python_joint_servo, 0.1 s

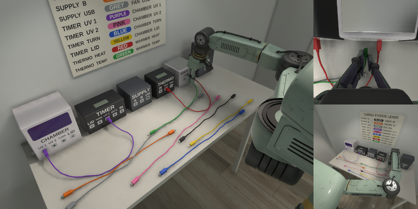R joints 75 95 -89 85 93 -79 9, 763 -311 56, 21 0 -98, 2 -100 0, 9. Torso joints 592. Base. Camera 156 394 647, 61 -48 -63, -63 -77 -3
arm.servo_j([1.314, 1.664, -1.556, 1.481, 1.631, -1.386, 0.155])
arm.gripper.move(0.009)
torso.move(0.592)
base.move(0.000, 0.000, 0.000)

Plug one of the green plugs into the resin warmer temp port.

arm.servo_j([1.282, 1.660, -1.556, 1.442, 1.626, -1.389, 0.148])
arm.gripper.move(0.000)
